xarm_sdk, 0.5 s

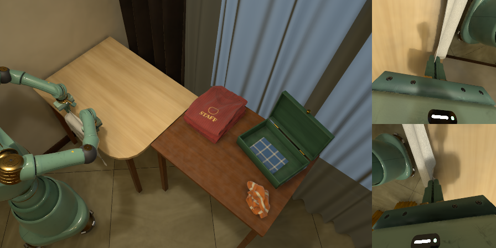R 485 -102 50, 0 7 -100, 100 -1 0, 2. L 485 159 49, -1 7 -100, -100 1 1, 2. Base. Camera 131 -1100 1615, 42 34 -84, 65 -76 2
right.set_servo_cartesian([485.2, -101.8, 50.5, -179.8, -4.2, 89.6])
right.set_gripper_position(17)
left.set_servo_cartesian([485.1, 159.1, 49.0, 179.3, 3.9, -90.6])
left.set_gripper_position(15)
base.move(0.0, 0.0, 0.0)

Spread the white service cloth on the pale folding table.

right.set_servo_cartesian([527.3, -102.2, 42.5, -180.0, -3.1, 89.6])
right.set_gripper_position(0)
left.set_servo_cartesian([527.8, 159.3, 41.4, 179.6, 3.3, -90.5])
left.set_gripper_position(7)
